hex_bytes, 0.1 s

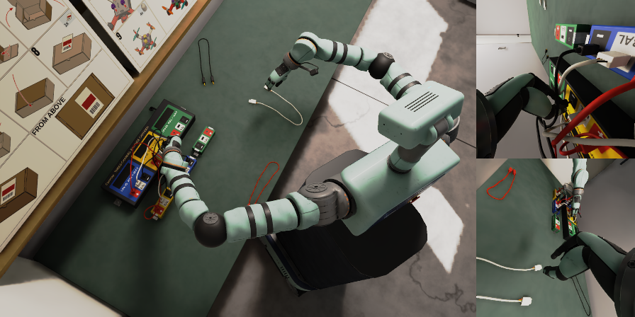R 225 1190 768, -5 100 8, -85 0 -53, 10, tips 12 23 105, 13 56 106, 6 36 62. L -165 1260 552, -60 72 33, -47 1 -88, 2, tips 13 -29 104, 14 -48 106, 6 -38 52. Base. Camera 1333, 7 93 37, 100 -8 0

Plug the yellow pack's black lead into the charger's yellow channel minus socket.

800800800800800800DE280080080080080080080080080080C80B81A8127FF7C5FED7FE81A80D7FE7E880C800800800800800800
